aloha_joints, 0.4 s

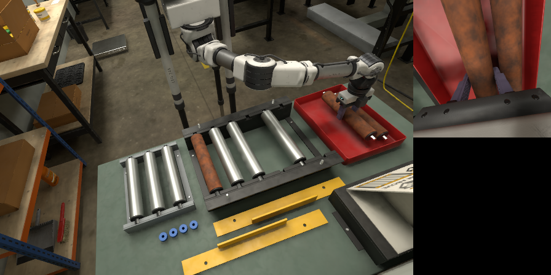R joints -12 98 -102 75 101 -80 85, 645 460 57, -1 0 -100, -1 100 0, 47. Torso joints 612. Base. Camera 1137 -170 768, -65 8 -76, 28 95 -15
[-0.204, 1.703, -1.776, 1.317, 1.758, -1.405, 1.484, 0.43, 0.612, 0.000, 0.000, 0.000]

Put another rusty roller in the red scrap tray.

[-0.211, 1.668, -1.816, 1.314, 1.735, -1.355, 1.487, 0.28, 0.613, 0.000, 0.000, 0.000]
